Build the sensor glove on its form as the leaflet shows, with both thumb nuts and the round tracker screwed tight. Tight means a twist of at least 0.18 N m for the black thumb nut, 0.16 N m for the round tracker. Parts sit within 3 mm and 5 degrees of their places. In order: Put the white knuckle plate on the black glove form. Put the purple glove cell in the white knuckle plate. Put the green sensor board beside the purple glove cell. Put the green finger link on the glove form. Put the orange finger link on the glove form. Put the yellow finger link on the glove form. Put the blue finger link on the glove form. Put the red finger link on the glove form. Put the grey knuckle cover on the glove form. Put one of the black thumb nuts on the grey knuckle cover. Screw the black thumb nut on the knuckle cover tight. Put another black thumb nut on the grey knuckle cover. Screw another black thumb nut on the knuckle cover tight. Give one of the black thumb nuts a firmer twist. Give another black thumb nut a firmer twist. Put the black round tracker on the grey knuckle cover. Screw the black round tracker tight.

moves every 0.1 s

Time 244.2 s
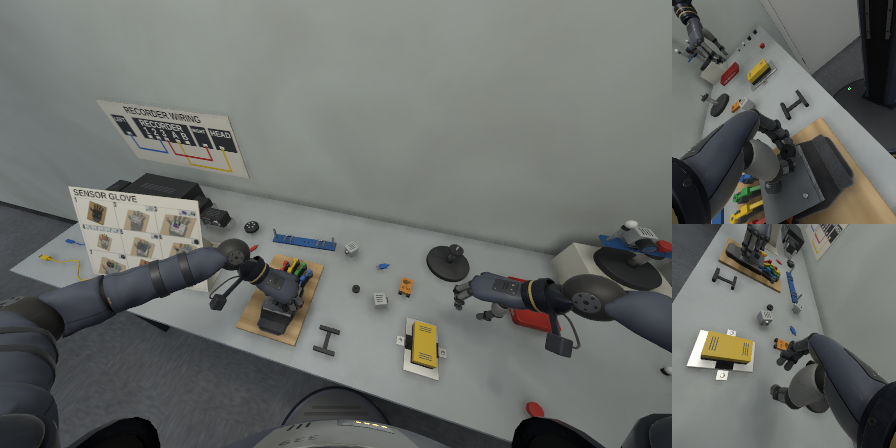C548 R585632300501600500423501564030t515524625i524570625m507570625r490540566l479539560e642546228 L468651309500600501407500537018t515471624i524438626m507438625r490459557l478459552e386584275 E500548

L501500500499552500500
L501499500500552501500e534500535
L501499500500551501500
L501500500500551501500e535493532
L501499500500551501500
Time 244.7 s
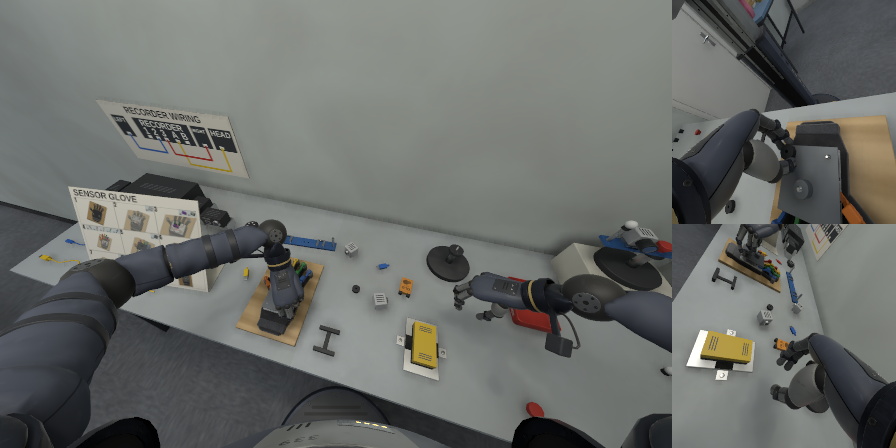C548 R585632300501600500423501564030t515524625i524570625m507570625r490540566l479539560e642546228 L468651309501600500478500598018t516471624i524438626m507438625r490458556l478458551e403584292 E500548

L501499500500551501500
L501499500500552501500e530489522
L501499500500552501500e529476525
L501499501501550501500e527472523
L500499501501534501500t496487496i498509497r500499499
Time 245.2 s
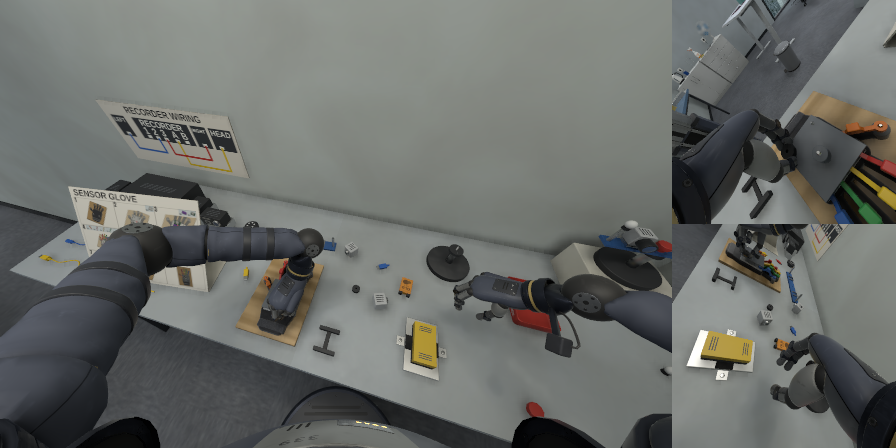C548 R585632300500600500423501564030t515524625i524570625m507570625r490540566l479539560e642546228 L468651309501600500568500574017t518470624i524437626m506439625r490458556l478458551e418575305 E500548

hold
L500499501500503501500
hold
Lt495490497i499508497m500504498
Lt498496499i500503499m500501499
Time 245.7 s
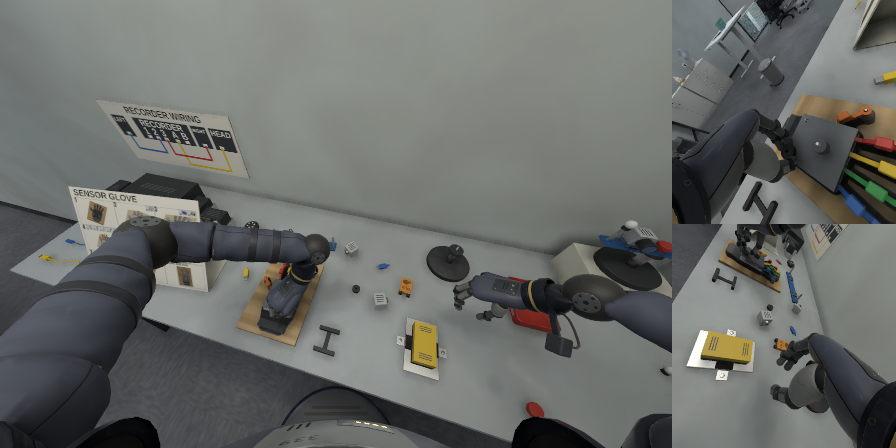C548 R585632300500600500423501564030t515524625i524570625m507570625r490540566l479539560e642546228 L468651309500600499576500565017t518470624i524437626m506439625r490457556l478458551e420574306 E500548

Lt500501500i500499500m500499500
Lt500502500i500498500m500498500
Lt500503500i499497500m500497500
Lt500504500i499497500m500496500
L499500500501499500500t499504500i500495500m500494500r500501504l500502503
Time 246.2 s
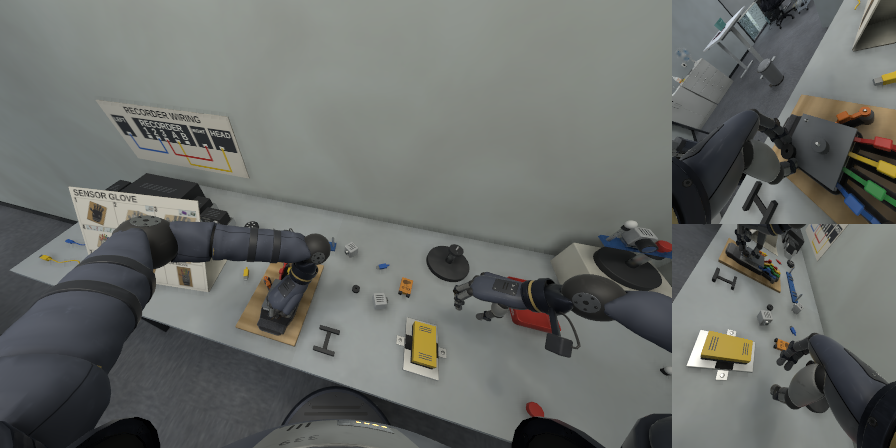C548 R585632300500600500423501564030t515524625i524570625m507570625r490540566l479539560e642546228 L468651309500600500576500565026t518474624i524432626m506434625r490457556l478458551e420574306 E500548

L500501500501483500500t498503500i500497500m501494500l500501503
L500501499500463500500m500497500r500502507l501502505e486505493
L499500500500453499500t498501500r500501504l500501503
L499500500500451499500l500500503
L499500500499451499500r500500502l500500503
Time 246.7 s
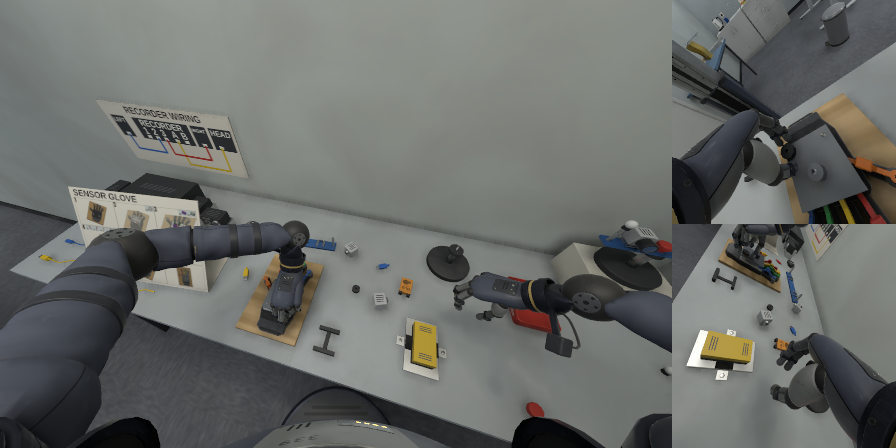C548 R585632300500600500423501564030t515524625i524570625m507570625r490540566l479539560e642546228 L468651309500600500511500599031t515476624i524430626m506430625r490459563l478460557e412577301 E500548

L500500500500451500500l501500502e469503481
L500500499500451500500r500500502
L500500499500451499500r500500502l500500501
L500500499500451499500e465498471
L499500500501451499500l500501501
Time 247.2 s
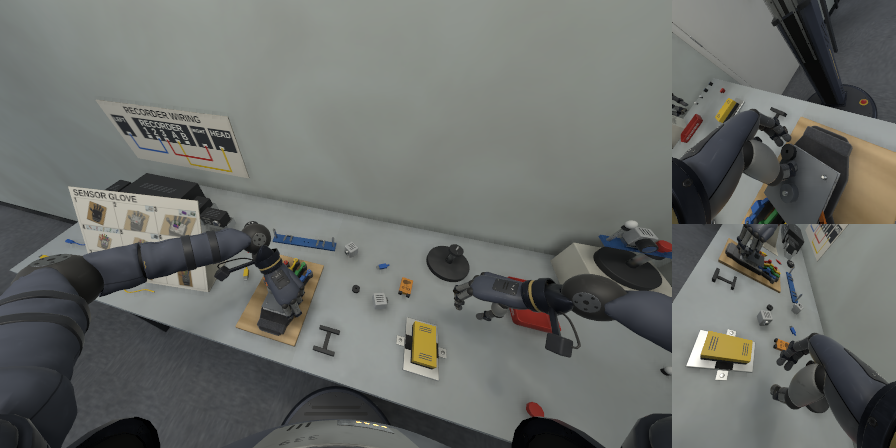C548 R585632300500600500423501564030t515524625i524570625m507570625r490540566l479539560e642546228 L468651309499600500426500567031t515476624i524430626m506430625r490460566l478460559e394578288 E500548

L499500500501451499500
L500500499501452499500
L501499499500468499500
L501499499500488499500
hold
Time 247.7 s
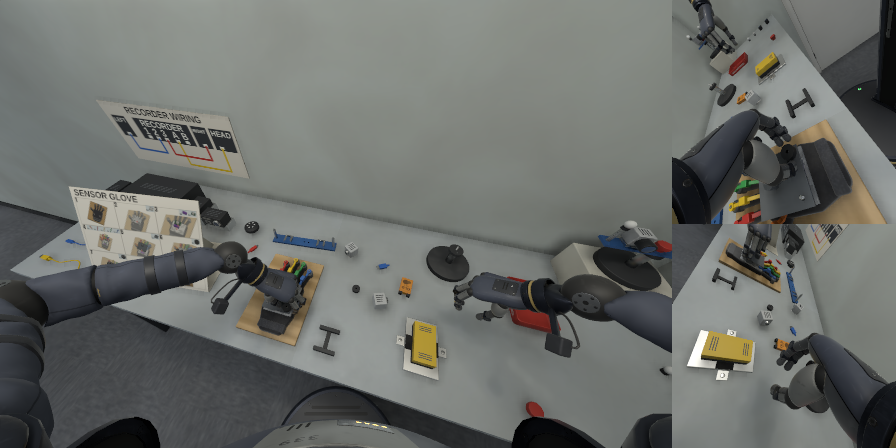C548 R585632301500600500423501564030t515524625i524570625m507570625r490540566l479539560e642546229 L468651310500600500401500516031t515476624i524430626m506430625r490460566l478461560e383576276 E500548

hold
hold
hold
L499500499
L499500499
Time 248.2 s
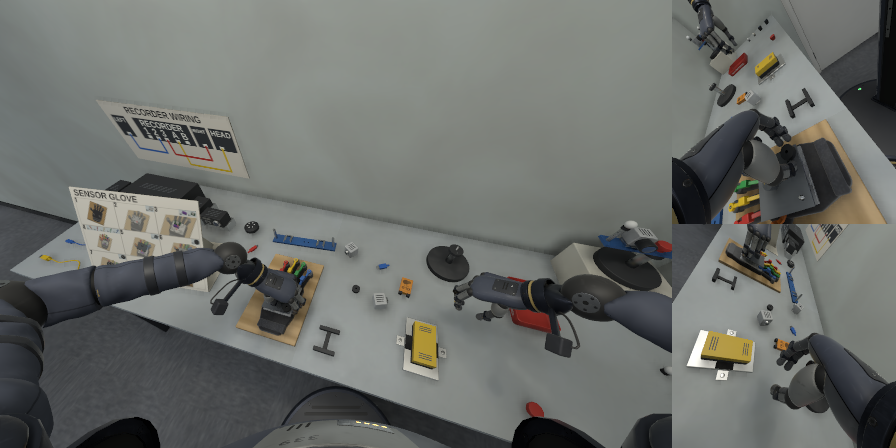C548 R585632300500600500423501564030t515524625i524570625m507570625r490540566l479539560e642546229 L468651309500600500401500516031t515476624i524430626m506430625r490460566l478461560e383576276 E500548

hold
hold
Lt500495500i500506500m500505500
hold
Li500507499m500505500
Lt500496500i500507499m500505500
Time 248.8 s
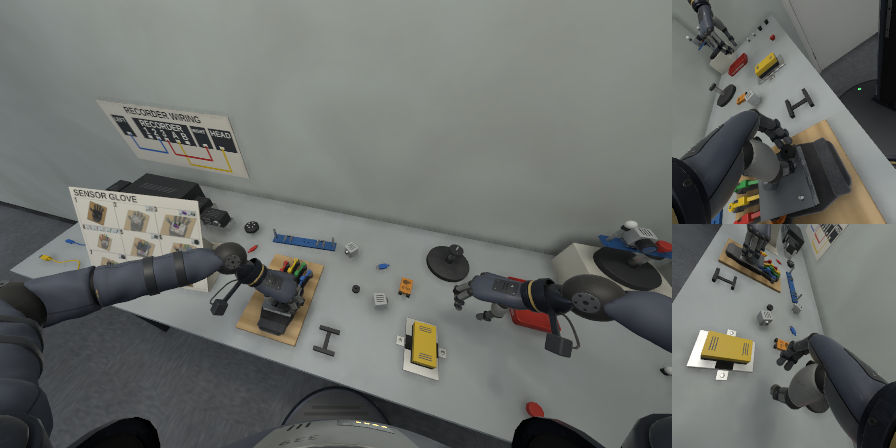C548 R585632300500600500423501564030t515524625i524570625m507570625r490540566l479539560e642546228 L468651309500600500401500517021t515472624i524437625m506435625r490460566l478461560e383576276 E500548

Lt500496500i500506500m500505500
Lt500496499i499502499m500502499
Lt501484495i498506497m500506497r500500498l501500498
Lt502473490i498511495m500511494r500500497
Lt503470487i498515494m500514493l501499497
L500500500500502500500t503469487i498516494m499515493r500500497
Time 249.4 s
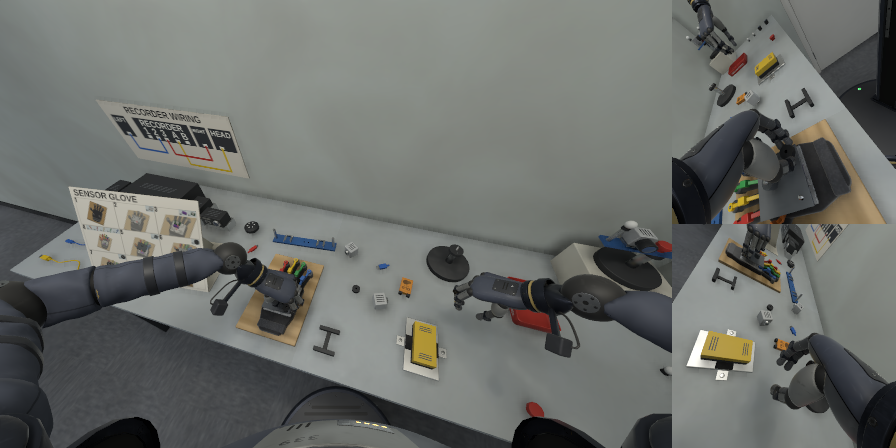C548 R585632300500600500423501564030t515524625i524570625m507570625r490540566l479539560e642546228 L468652309500600500401500517016t516469624i524439625m506437625r490460563l479461557e383576275 E500548

L500499500500512500500m499516493r500500497l501500498e505498509
L500499500500522500500t503469487i497516494r500500497l500500498
L500500500500526500500t502468486r500500497l500500498
L500500500500526500500i497517494l500500498
L500499499500516500500t498468486r500499497l500499498
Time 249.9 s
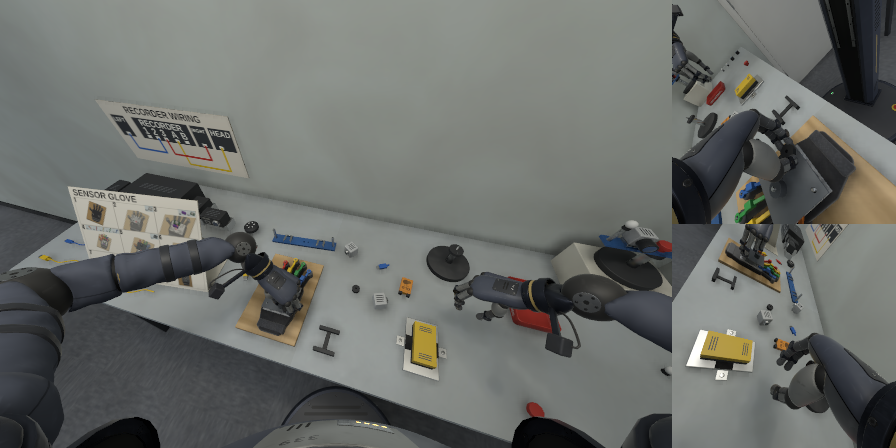C548 R585632300500600500423501564030t515524625i524570625m507570625r490540566l479539560e642546228 L468651309500600500414500551015t520468624i524438625m506439624r491460559l479460554e388577282 E500548

Ll500499498
hold
Lt496468486m500513494r499499499l500499499
L499500499500502500500
L499500499500508501500
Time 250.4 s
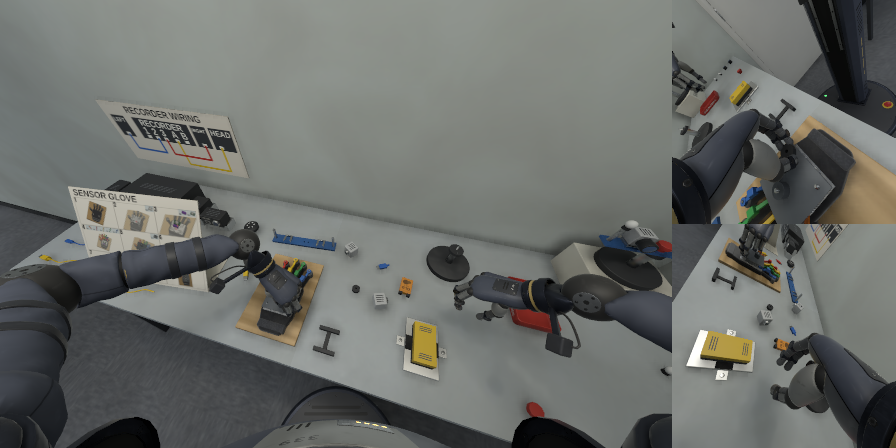C548 R585632300500600500423501564030t515524625i524570625m507570625r490540566l479539560e642546228 L468651309500600500418500557015t520469624i525439625m506439625r490458557l478459552e389577283 E500548

L500500499500513501500t495468485r500499499
L500500499500515500500
L499500499500515500500
L499500499500510500500
Lt494469486r500499500l500500499
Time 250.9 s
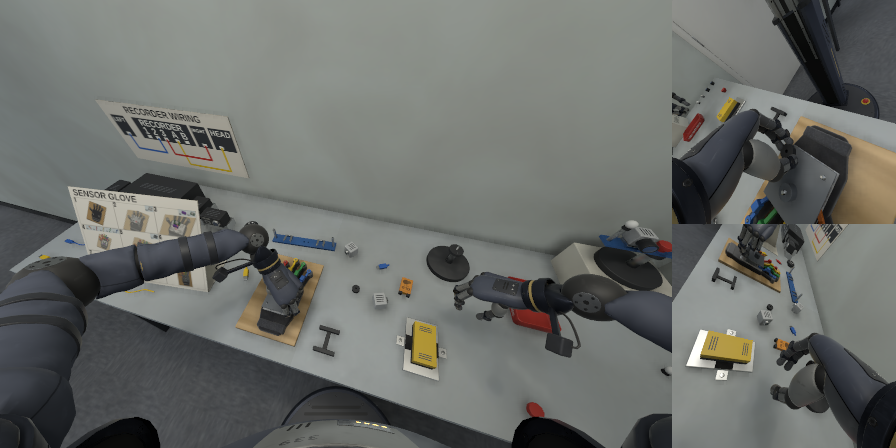C548 R585632300500600500423501564030t515524625i524570625m507570625r490540566l479539560e642546228 L468651309500600500432500573015t520468624i525439625m506439625r490458556l478458551e393578287 E500548

hold
hold
L500500499500508500500e506497507
L500500499500514500500t493469485
L500500499500516501500
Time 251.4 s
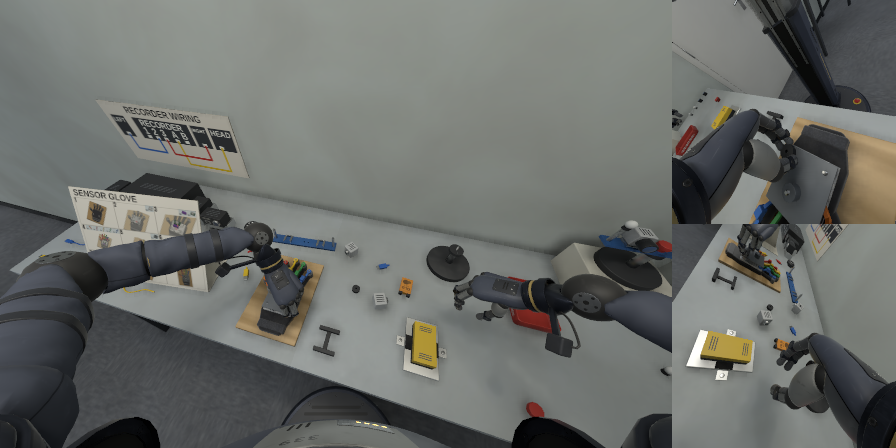C548 R585632300500600500423501564030t515524625i524570625m507570625r490540566l479539560e642546228 L468651309500600500442500582015t520469624i525439625m506439625r490457556l478458551e395577289 E500548

L500500499500516501500
L499500499500510500500
Lt492468485
hold
hold
L500500500500508500500t491468485
